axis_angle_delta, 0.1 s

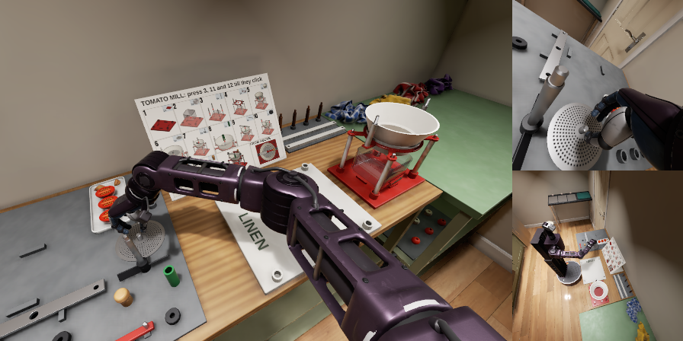R 524 184 58, 0 0 -100, 26 96 0, 26, tips 13 20 105, 20 58 105, 5 58 105, -8 34 56, -18 32 50. Base. Head -14 41. Camera 133 -21 530, 73 -18 -66, -24 -97 0

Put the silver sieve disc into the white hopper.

position: 0.1 -0.1 -1.1; thumb: 0.0 0.0 0.0; index: 0.0 0.0 0.0; middle: 0.0 0.0 0.0; ring: 0.0 0.0 0.0; little: 0.0 0.0 0.0
base: 0.0 0.0 0.0
